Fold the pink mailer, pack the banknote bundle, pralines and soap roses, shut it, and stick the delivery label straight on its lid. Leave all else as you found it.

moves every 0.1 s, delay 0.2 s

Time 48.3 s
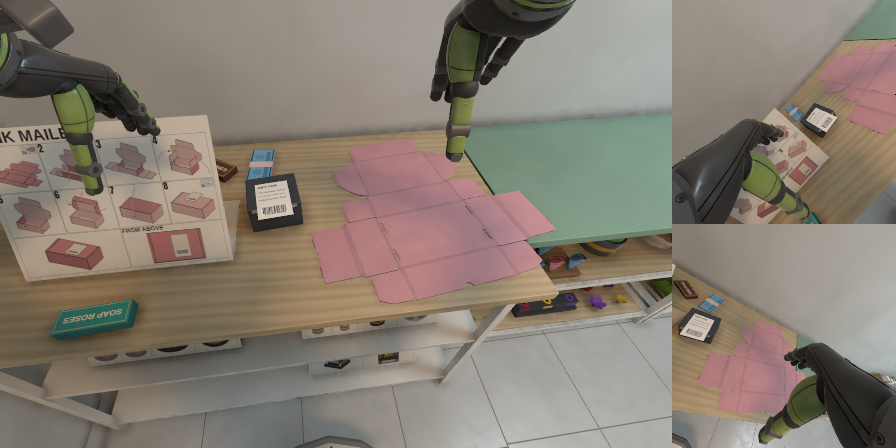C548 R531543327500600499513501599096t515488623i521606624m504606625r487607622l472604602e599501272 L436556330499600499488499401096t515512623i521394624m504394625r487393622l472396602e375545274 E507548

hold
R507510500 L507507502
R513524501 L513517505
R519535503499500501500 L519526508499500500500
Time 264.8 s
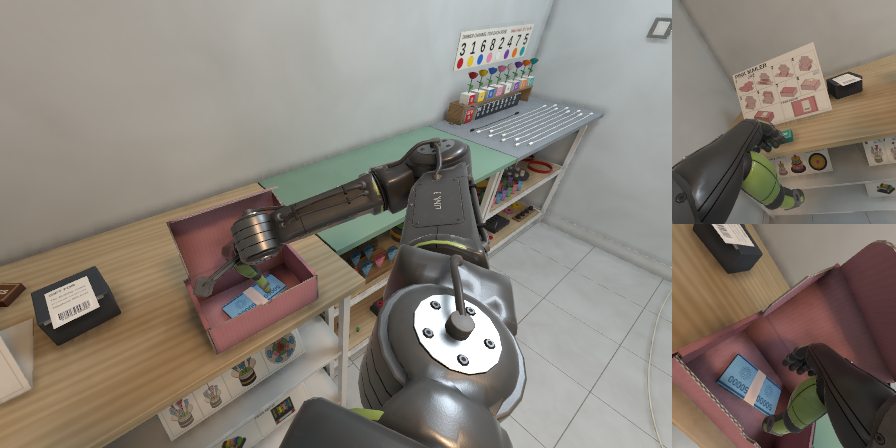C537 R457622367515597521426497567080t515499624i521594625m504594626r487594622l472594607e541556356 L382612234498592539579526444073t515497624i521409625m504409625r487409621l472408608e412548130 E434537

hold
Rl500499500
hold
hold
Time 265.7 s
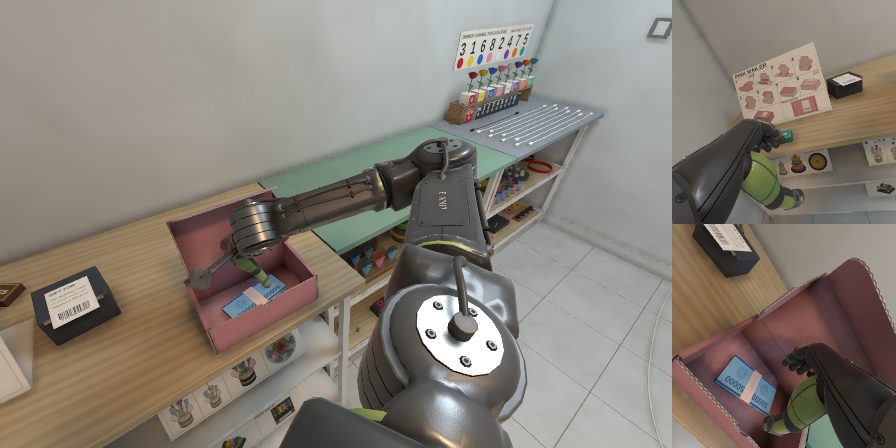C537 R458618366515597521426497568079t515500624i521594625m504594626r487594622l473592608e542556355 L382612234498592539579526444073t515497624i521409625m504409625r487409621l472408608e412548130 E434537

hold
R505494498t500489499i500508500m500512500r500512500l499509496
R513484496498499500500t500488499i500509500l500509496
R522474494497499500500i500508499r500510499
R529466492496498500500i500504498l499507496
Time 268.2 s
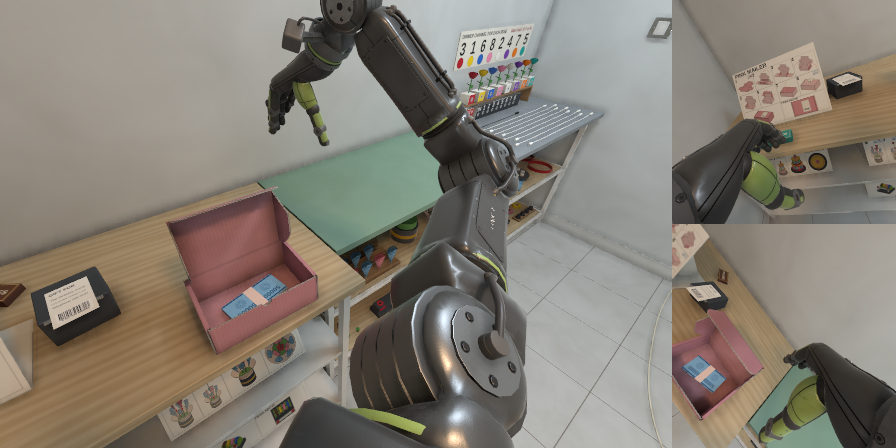C537 R484552388503600504417500556096t515488623i520601626m504606626r487607621l472605602e553555351 L382612234498592539579526444073t515497624i521409625m504409625r487409621l472408608e412548130 E434537

hold
hold
hold
R500498498
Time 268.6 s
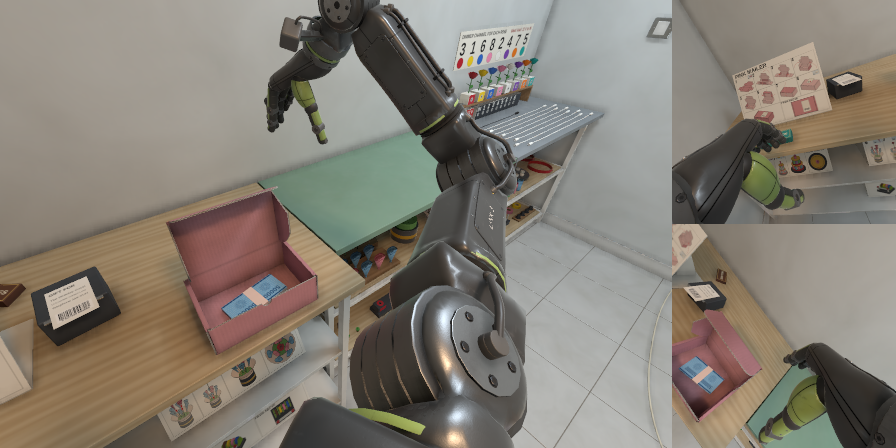C537 R483552388503600505417500556096t515488623i520601626m504606626r487607621l472605602e552555351 L382612234498592539579526444073t515497624i521409625m504409625r487409621l472408608e412548130 E434537

hold
hold
R501499498
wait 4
Re502497499 Le501500500
hold
Re503496498 Le501500500
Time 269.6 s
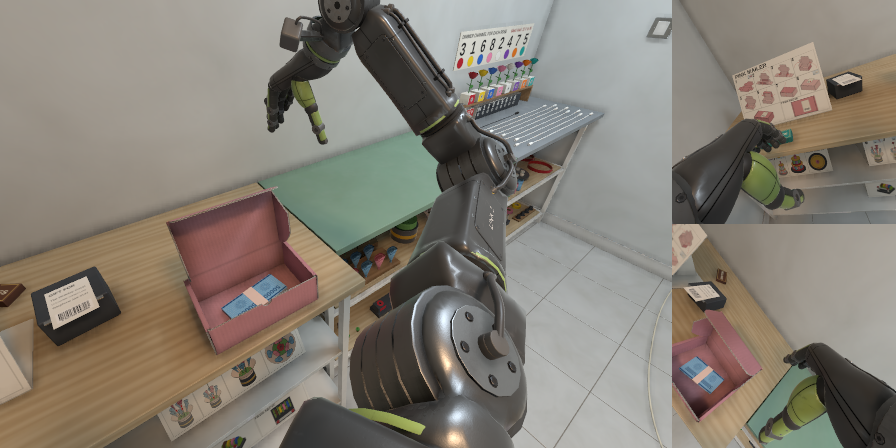C537 R483552388503600505417500556096t515488623i520601626m504606626r487607621l472605602e552555351 L382612234498592539579526444073t515497624i521409625m504409625r487409621l472408608e412548130 E434537

hold
Re503496498 Le501500500
hold
Re502495499
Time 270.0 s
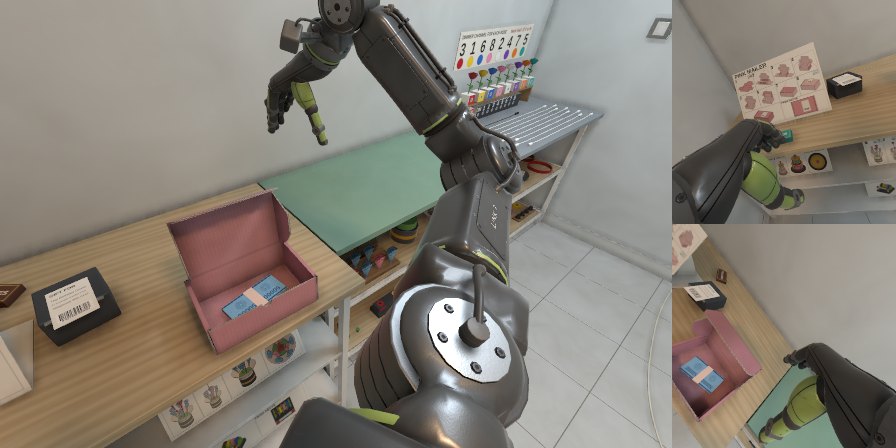C537 R483553388503600505417500556096t515488623i520601626m504606626r487607621l472605602e554554351 L382612234498592539579526444073t515497624i521409625m504409625r487409621l472408608e412548130 E434537

Re505493497 Le501500500
hold
Re506492496 Le501500500
Re506490495
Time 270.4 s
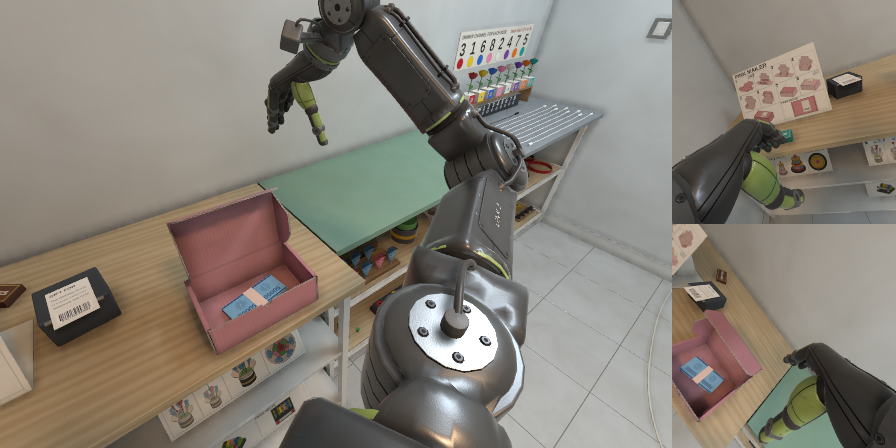C537 R483553388503600505417500556096t515488623i520601626m504606626r487607621l472605602e555552350 L382613234498592539579526444073t515497624i521409625m504409625r487409621l472408608e412549130 E434537

R500499498499500500500e506488495
Re509487493
Re511483491
Re512480489
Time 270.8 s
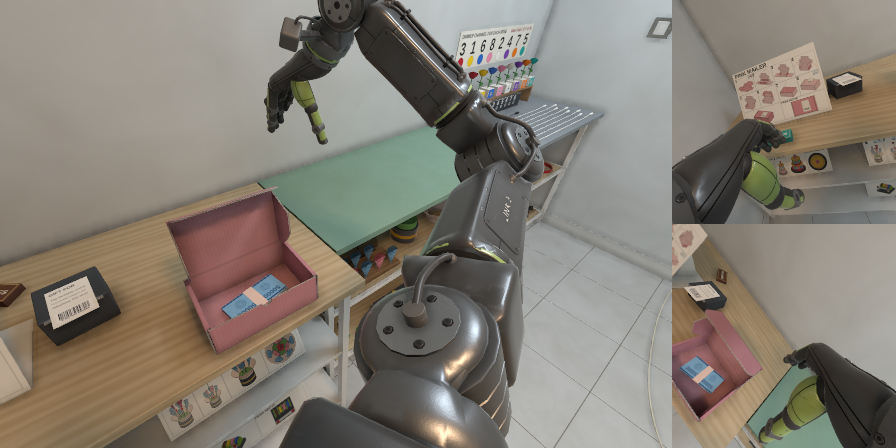C537 R483552388503600504417500556096t515488623i520601626m504606626r487607621l472605602e557547348 L382612234498592539579526444073t515497624i521409625m504409625r487409621l472408608e412548130 E434537

R500499499e510478489
Re509480489
hold
hold
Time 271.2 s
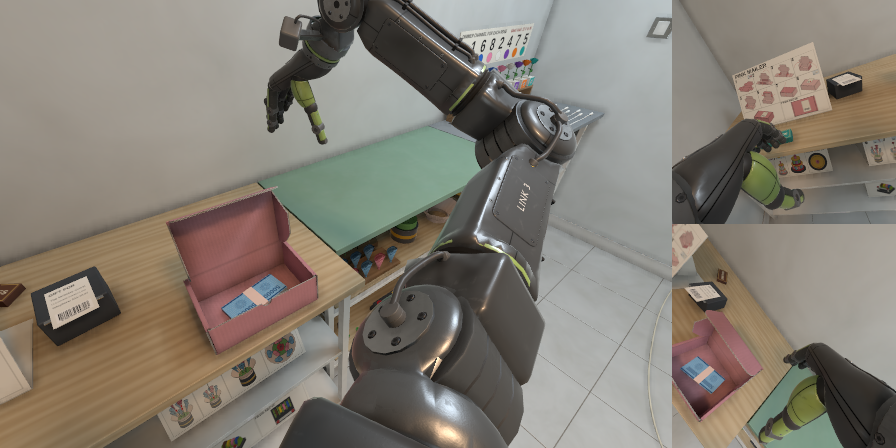C537 R483552388503600504417500556096t515488623i520601626m504606626r487607621l472605602e562539344 L382612234498592539579526444073t515497624i521409625m504409625r487409621l472408608e412548130 E434537

hold
hold
B501499504
B504498513
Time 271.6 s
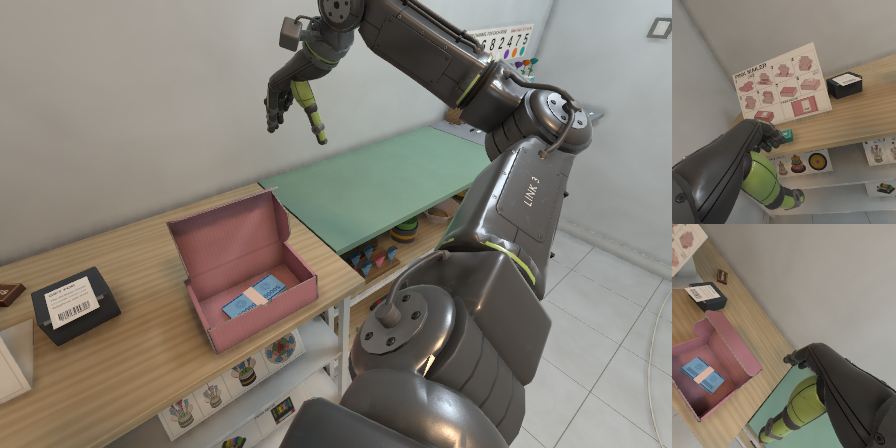C537 R483552388503600504417500556096t515488623i520601626m504606626r487607621l472605602e563536343 L382612234498592539579526444073t515497624i521409625m504409625r487409621l472408608e412548130 E434537

B508497524
B512495534
B516494543
B519493552
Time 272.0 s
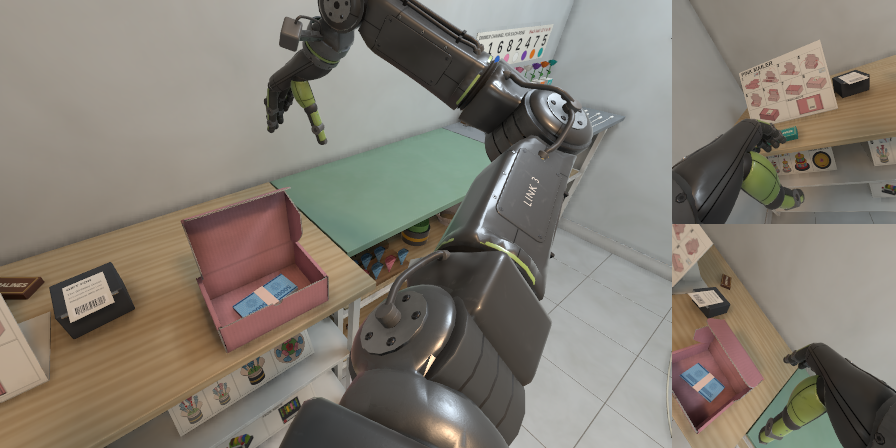C537 R483552388502600504417500556096t515488623i520601626m504606626r487607621l472605602e564536342 L382612234498592539578526444073t515497624i521409625m504409625r487409621l472408608e410548131 E434537

B521492560
B523491567
B525491572
B527491577
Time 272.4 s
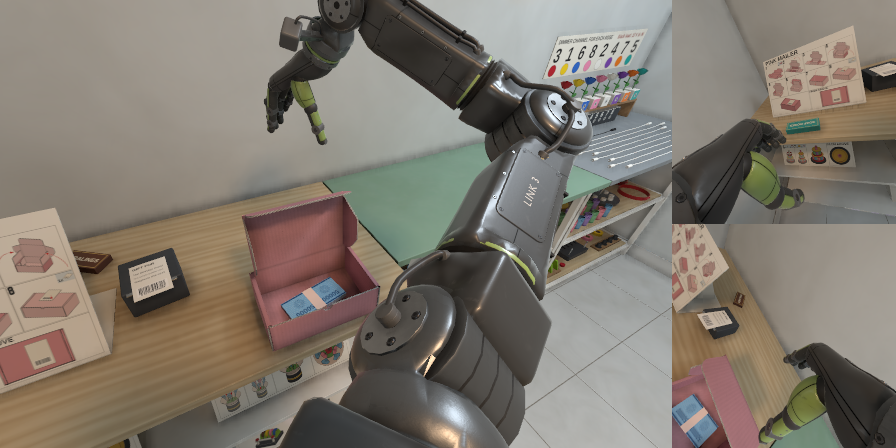C537 R483552388503600504417500556096t515488623i520601626m504606626r487607621l472605602e566536340 L382612234498592539579526444073t515497624i521409625m504409625r487409621l472408608e410548131 E434537

B528491579
B528490579
B528490579
B527491577
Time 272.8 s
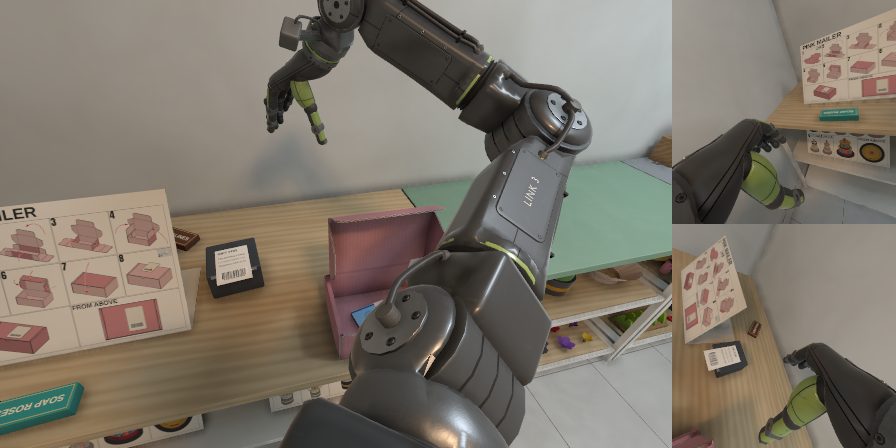C537 R483552388503600504417500556096t515488623i520601626m504606626r487607621l472605602e567536339 L382612234498592539579526444073t515497624i521409625m504409625r487409621l472408608e410548131 E434537

B525491573
B523491568
B521492561
B519493554
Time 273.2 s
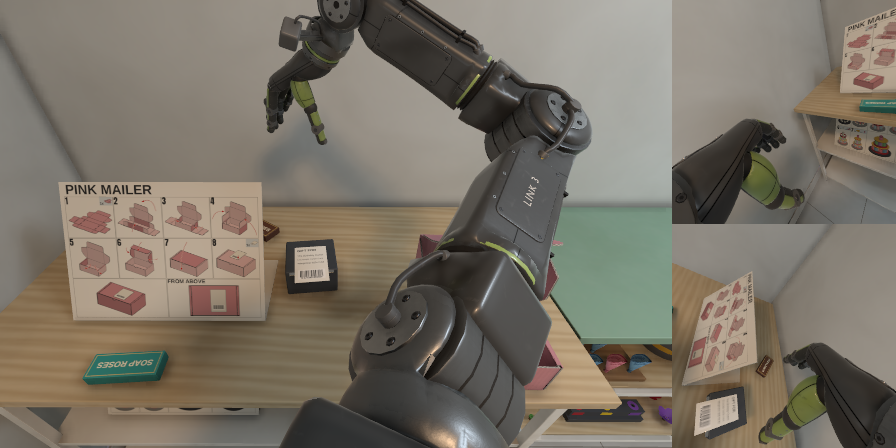C537 R483552388503600504417500556096t515488623i520601626m504606626r487607621l472605602e567536340 L382612234498592539579526444073t515497624i521409625m504409625r487409621l472408608e410548131 E434537

B516494546
B513495537
B509496526
B505498515
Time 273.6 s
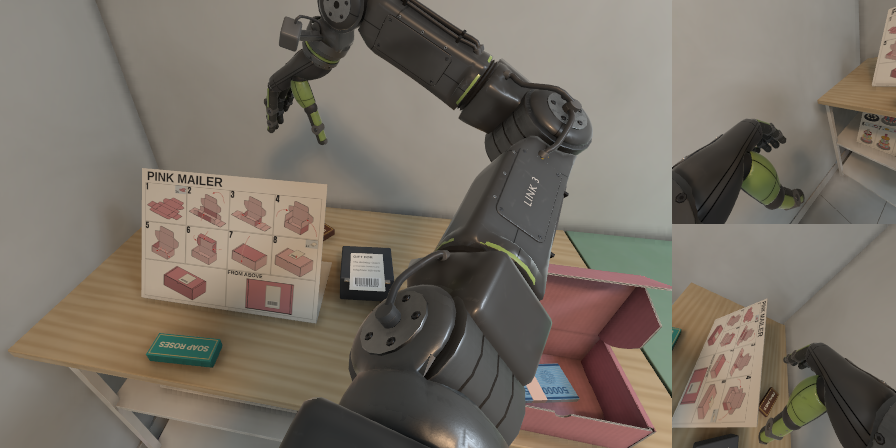C537 R483552388503600504417500556096t515488623i520601626m504606626r487607621l472605602e565536341 L382612234498592539579526444073t515497624i521409625m504409625r487409621l472408608e411548130 E434537

hold
hold
hold
hold
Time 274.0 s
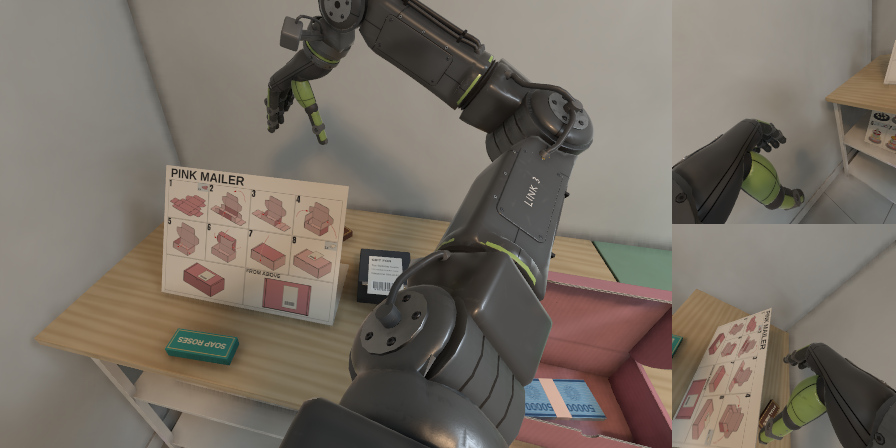C537 R483552388503600504417500556096t515488623i520601626m504606626r487607621l472605602e563536342 L382612234498592539578526444073t515497624i521409625m504409625r487409621l472408608e412548129 E434537

hold
Ri501505499
Rt500496498i501510496m500503498r500501500
R501498498t498487494i500519491m500510494r500506497l500503498
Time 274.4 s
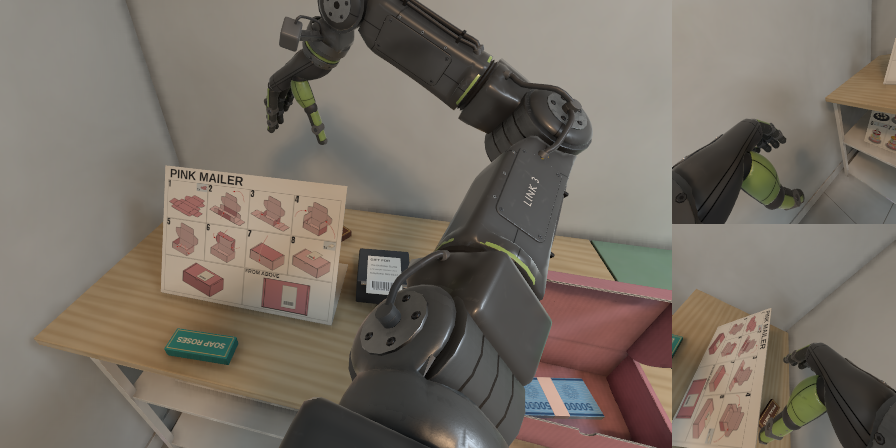C537 R483552388503600504417500556096t515488623i520601626m504606626r487607621l472605602e563536342 L382612234498592539579526444073t515497624i521409625m504409625r487409621l472408608e412548130 E434537

Rt500481489i500521486m500514491r500512493l499509493
Rt501480486i500518486m500520486r500520486l499513489
Rt500487489i500511490m500514489r500515489l498515487
Rt501495494m500510492
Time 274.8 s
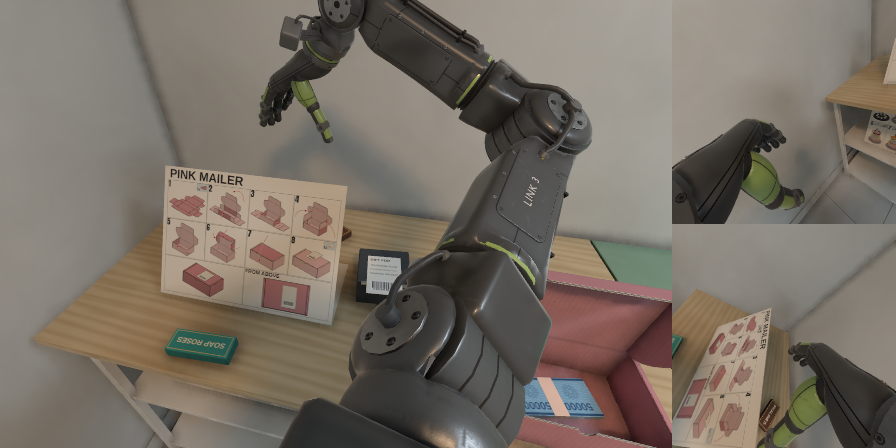C537 R483552388503600504417500556096t514473616i521622615m504618619r487615617l472609599e563536343 L382612234498592539579526444073t515497624i521409625m504409625r487409621l472408608e412548130 E434537

Rt500498497i500502498r500506495
Rl499505494
R503500501t500505504i500494505m500494504r500495504l501496504
R512505509500501500500t500505505i500494505r500494505
